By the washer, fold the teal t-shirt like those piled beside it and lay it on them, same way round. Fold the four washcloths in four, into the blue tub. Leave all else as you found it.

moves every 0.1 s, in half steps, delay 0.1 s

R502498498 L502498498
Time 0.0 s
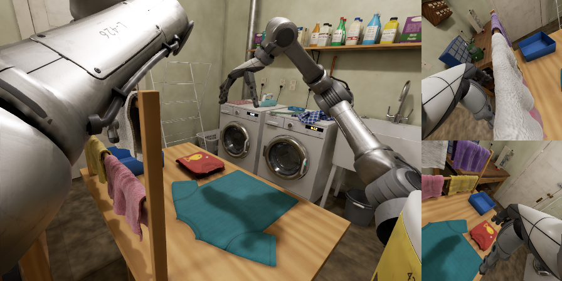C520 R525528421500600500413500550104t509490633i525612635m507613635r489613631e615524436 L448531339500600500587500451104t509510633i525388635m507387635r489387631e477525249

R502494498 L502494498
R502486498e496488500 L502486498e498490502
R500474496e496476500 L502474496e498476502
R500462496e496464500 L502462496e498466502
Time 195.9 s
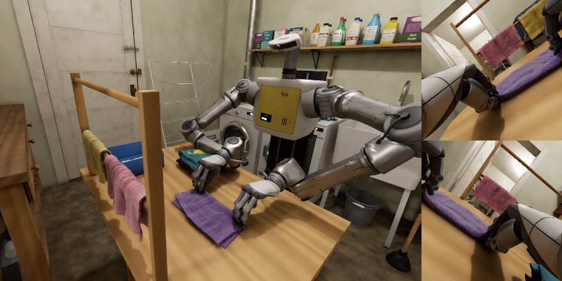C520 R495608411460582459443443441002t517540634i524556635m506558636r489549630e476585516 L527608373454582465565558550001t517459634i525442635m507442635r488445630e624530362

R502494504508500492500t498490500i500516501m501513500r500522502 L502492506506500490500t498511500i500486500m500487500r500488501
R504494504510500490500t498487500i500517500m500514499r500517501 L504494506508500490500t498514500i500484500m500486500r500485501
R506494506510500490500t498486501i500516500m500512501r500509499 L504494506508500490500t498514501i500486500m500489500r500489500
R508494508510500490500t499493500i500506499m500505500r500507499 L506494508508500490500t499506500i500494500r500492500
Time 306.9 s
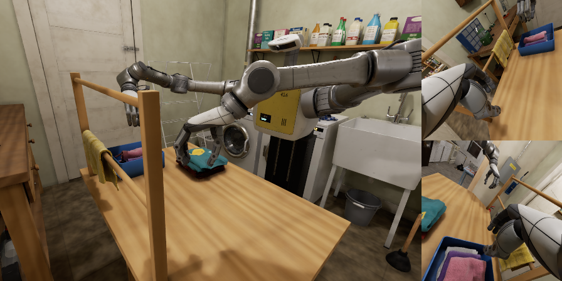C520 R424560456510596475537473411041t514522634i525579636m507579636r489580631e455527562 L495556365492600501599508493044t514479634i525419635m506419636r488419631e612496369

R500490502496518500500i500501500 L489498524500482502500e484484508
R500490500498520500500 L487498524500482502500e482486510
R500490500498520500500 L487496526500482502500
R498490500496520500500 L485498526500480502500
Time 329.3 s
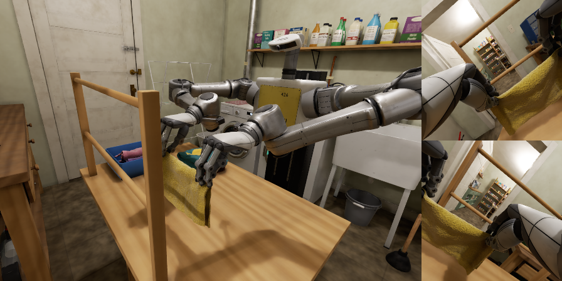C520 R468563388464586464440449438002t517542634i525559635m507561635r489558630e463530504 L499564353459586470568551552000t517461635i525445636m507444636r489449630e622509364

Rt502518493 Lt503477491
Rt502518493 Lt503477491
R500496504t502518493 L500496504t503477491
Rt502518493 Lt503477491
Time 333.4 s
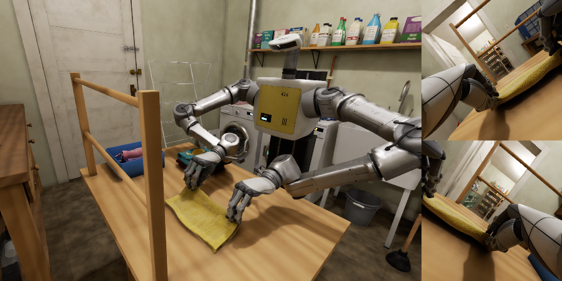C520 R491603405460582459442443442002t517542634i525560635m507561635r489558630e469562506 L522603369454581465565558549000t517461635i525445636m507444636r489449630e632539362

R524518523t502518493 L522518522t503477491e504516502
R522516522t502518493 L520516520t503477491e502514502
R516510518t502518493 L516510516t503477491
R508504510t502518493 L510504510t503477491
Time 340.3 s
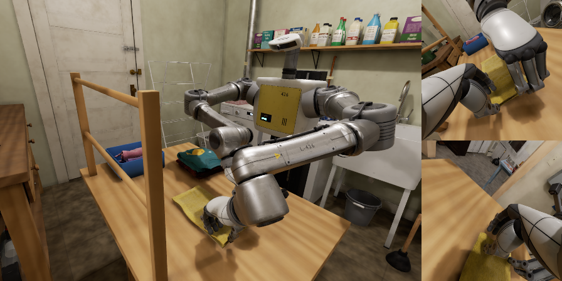C520 R530604372492599493566500425032t515527634i525574636m507575636r489575631e486539475 L514605355506599516567508426032t515473634i525425636m507425635r488425631e597530367

R502524502 L500520504
R502518502 L502516506
R502514502e508506494 L502512506
R502508504 L502506504
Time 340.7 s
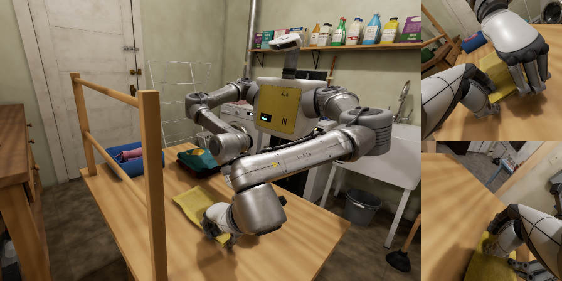C520 R530609371492599493566500425032t515527634i525574636m507575636r489575631e487542474 L514610355506599516567508426032t515473634i525425636m507426635r488425631e596534367

hold
hold
R500506504t500502500i500498500m500498500r500499500 L498504506t500499500i500502500r500502500
R498506506t501505500i500494500m500494500r500496500 L496504508t501496500i500505500m500503501r500505500
R496504508 L496502510i500505500m500503501r500505500
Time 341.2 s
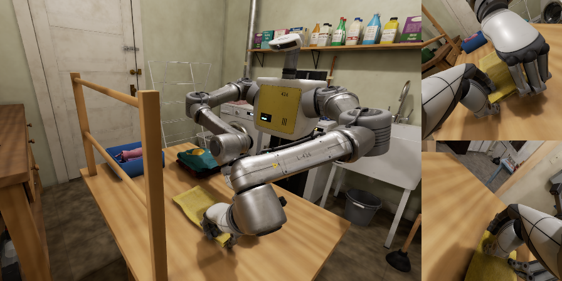C520 R530610371492599493566500425031t515527634i525574636m507575636r489575631e487542474 L514610356506599516567508426031t515473634i525426635m507427634r488425631e596534367

R496504510t501505500i500494500m500494500r500496500 L494502510t501496500i500505500m500502501r500505500
R496506510t501504500i500494500m500494500r500496500 L496504510t501496500i500505500m500502501r500505500e482498506
R496506508t501504500i500494500m500494500r500496500 L496502510t501496500i500505500m500502501r500505500e480498506
R496504510t501504500i500494499m500494499r500496500 L494502510t501496500i500505500m500501502r500505500e484504506
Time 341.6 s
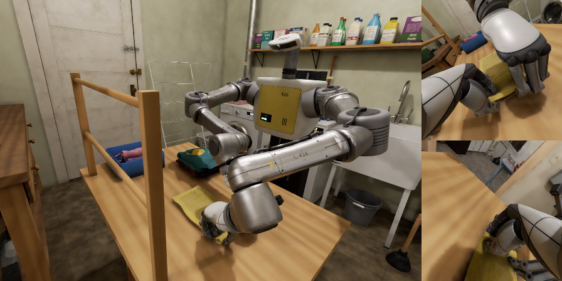C520 R529610372492599493566500425017t516533634i525566636m507566636r489569631e486542475 L513610357506599516567508426019t515469634i525434635m507434633r488433631e595533368

R498506510i500494499m500494499r500496500 L494504510t501496500i500505500m500501502r500505500e488508506
R498506510t500503501i500494500m500494500r500496500 L496504510t501496500i500504500m500501502r500505500e488512504
R498506508t500503500m500495500r500496500 L496504510t501495500i500504500m500501502r500505500
R498506508t501504500i499493499m500494499r500496500 Lt501494500i500504500m500502502r500506500
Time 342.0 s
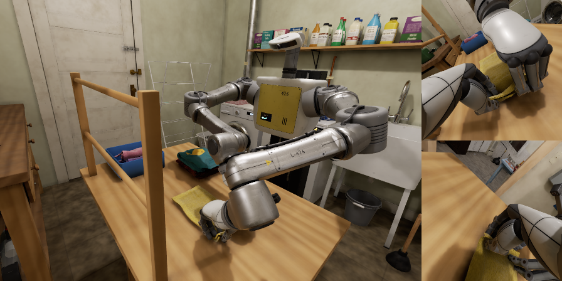C520 R528609373492599493566500425008t516537634i526561636m507560636r489564631e485541476 L511610359506599516567508426010t516466635i524441635m507439633r488439632e594533368

Rt501506500i499491499m499492499r500496500 Lt501493500i500504500m500501502r500506500
Rt500501500i499493499r500495500 L500504504t501497499i500505500m500502501r500506500
Rt501506499i499493498m499495498r500494500 Li500505499m500503501r500505500
Rt502516495i497488496m500492496r500492500 Li500506499m500503501
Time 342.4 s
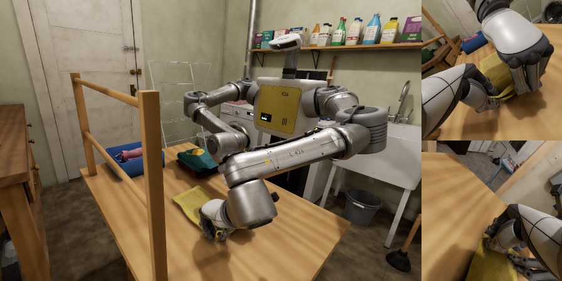C520 R528609374492599492566500425006t516536635i526559637m506558638r489559631e485541476 L511610359506599516567508426007t516466636i525444636m507442634r488446632e594533368

Rt503524492i496485494m500490495r500493500 Lt501493499i500502500m500499501
Rt503525491i496484494 Lt502485496i499505498m500500499
Rt503524492 Lt503478494i497509497m500502499
Rt503524492 Lt503474491i497511495m500504498
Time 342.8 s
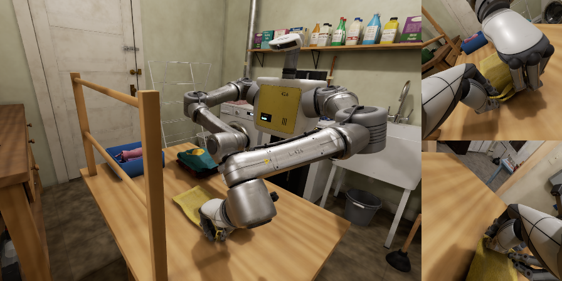C520 R528609374492599493566500425004t516537635i525558637m508558637r489553632e485541476 L511610359506599516567508426004t516465635i525448635m507442634r488449632e594533368

Rt503524492 Lt503474492
Rt503524492m498489495 Lt503476491
Rt503524492 Lt503476491
R500506504t503524491 L502504504t503477491
R500500504t503524491 L502500504t503477492
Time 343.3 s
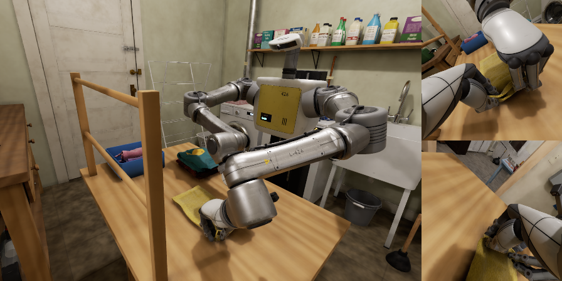C520 R528609374492599493566500425004t516538635i525558637m507558638r489552632e485541476 L511610359506599516567508426002t516462635i525446636m507442634r488449632e594533368

R500494504t503524491 L500494504t503477492
R498488506t503524491 L500486506t503477492
R498482508t503524491 L498480506t503477492
R496476510t503524491 L498476508t502477492m499505498
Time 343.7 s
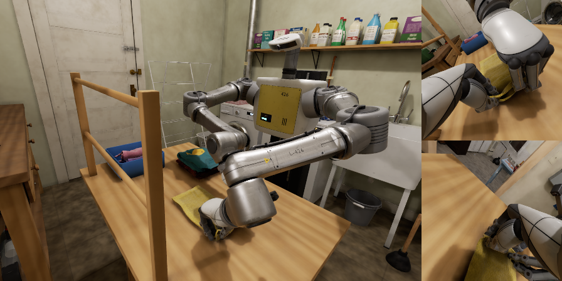C520 R527608374492599493566500425003t516538635i525558637m507558638r489552632e484540477 L511608359506599516567508426002t516462635i525446636m507442634r488449632e595532368

R496474510t503524491 L496476510t502477492
R496472510t503524491 L494474512498502498500t502477492
R492470512498500498500t503524491 L492470514496502496500t502477492i496513495
R486466518t503524491 L486464520494502496500t502477491e478472508
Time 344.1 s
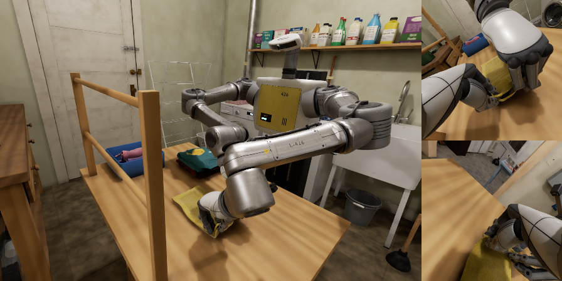C520 R527603375492599493566500425003t516538635i525558637m506558638r489552632e482538478 L510604360507599515566507426001t517461635i526445636m506443634r488449632e595529368

R486466522498500498500t503524491 L484464522494500496500t503477491i497514494m500505498e476472507
R492476516498500498500t503524491 L490476516t503477491e482488506
Rt503524491 Lt503477491e490502504
Rt503524491 Lt503477492
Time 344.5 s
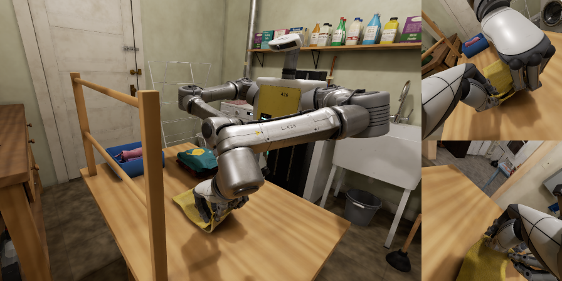C520 R524597378494599491566497425003t516538635i525558637m507558638r489552632e478535482 L507598364510599512566502425001t517461635i527446636m507443635r488449632e593524369

Rt503524491 Lt502477492i494513495
Rt503524491 Lt502477492
Rt503524491 Lt503477491m499506497
R500498506t503524491 L500496506t503477491i496515494
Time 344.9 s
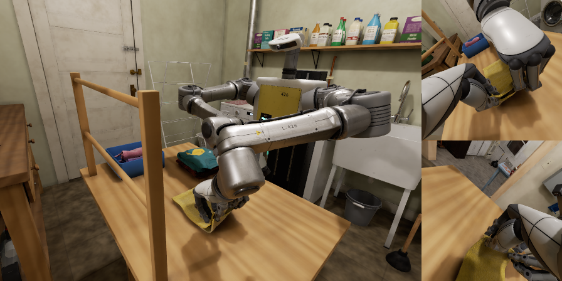C520 R524597378494599491566497425003t516538635i525558637m507558638r489552632e478535482 L507598363510599512566503425001t517461635i526445636m507442635r488449632e593523369

Rt503524491 Lt503477491m499506498
R500498504t503524491 L500498504t503477491
Rt503524491 Lt503476491
Rt503524491 Lt503476491m500506497
Rt503524491 Lt503476491
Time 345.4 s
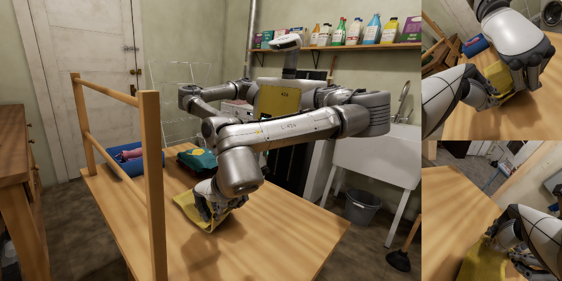C520 R524597378494599491566497425003t516538635i525558637m507558638r489552632e478535482 L507598364510599512566503425000t517461635i528447635m506443635r488449632e593523369

R494488512498500500500t503524491 L494488512498502498500t503476491
R483474524496498498500t503524491 L483472524494502496500t503476491
R475468531496498496500t503524491 L475466533492502494500t503476491
R471474535496500496500t503524491 L471472537492502494500t503476491
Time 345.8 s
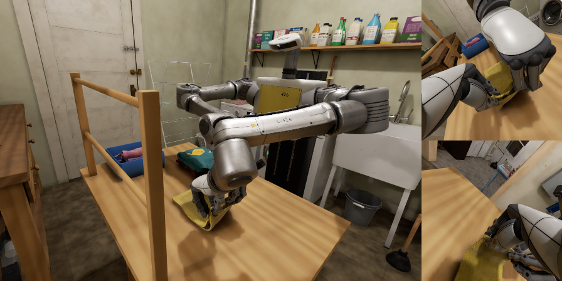C520 R521593382495599489567495426003t516538635i525558637m507558638r489552632e474534487 L504594367513599509566498425000t517461635i528447635m506443635r488449632e590520370

R469486537496500496500t503524491e471500539 L469484537492502492500t503476491i494512495
R467496537496500494500t503524491e471502541 L467494539490502492500t503476491
R465500539496498494500t503524491 L467500541488502492500t503476491
R465504543494498496500t503524491 L463502545488502490500t503476491i496514494
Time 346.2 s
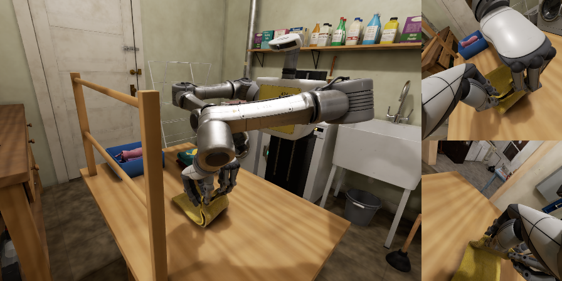C520 R514592389499599486567490426003t516538635i525558637m507558638r489552632e468534496 L497592375519598502564489424000t517461635i525446636m506443635r488449632e583517374

R465506545494500496500t503524491 L463506547488502490500t503476491e439496535
R463508545496500494500t503524491 L463508547488502492500t503476491e439500535
R465508541496498494500t503523491 L465506543488502492500t503476491e443502537
R469508537496498496500t503523491 L467508539490502492500t503476491e445506539
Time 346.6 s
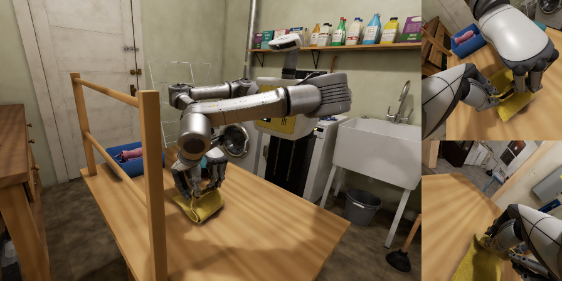C520 R506593398503598482567484427003t517539635i525558637m507558638r489552632e462537508 L489594384526596493562478424000t517461635i526446636m506444635r488449632e572515381

R473512533496500498500t503523492i496483494 L471510535492502494500t503476491
R475514531498500498500t503523492 L475512531492502494500t503476491
R479516528t503523492 L477516530494502496500t503476491
R481518526500500498500t503524491 L479518528494502496500t503476491
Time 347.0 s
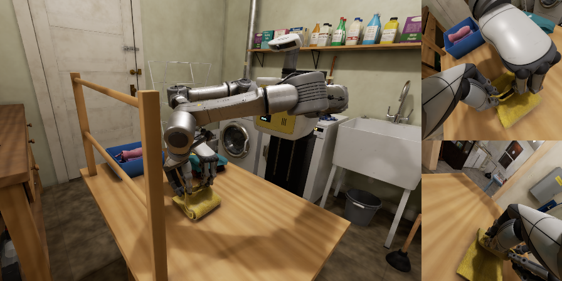C520 R501596404504598480567482428003t516538635i524557636m506558638r489552632e459539514 L484596390530595488560472425000t517461635i526446636m506444635r488449632e565516386

R481520524498500498500t503524491 L483520526494502496500t503476491
R484520522t503524491 L483520524494500496500t503476491
R488520520t503524491 L486518522494500498500t503476491
R490518516t503524491 L490518518496502498500t503476491
